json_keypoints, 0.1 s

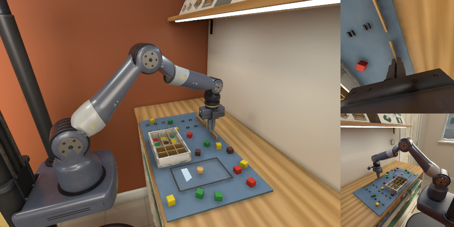R 641 125 40, 1 0 -100, 100 -6 1, 3. Base. Camera 250 -600 509, 23 88 -42, 96 -27 -5
{"arm": {"points": [640.0, 125.3, 160.5, 629.3, 125.8, 40.4, 651.9, 124.4, 40.5]}, "base": [0.0, 0.0, 0.000]}

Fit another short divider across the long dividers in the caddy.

{"arm": {"points": [631.1, 124.5, 189.6, 621.7, 125.5, 69.6, 641.5, 123.0, 69.6]}, "base": [0.0, 0.0, -0.001]}
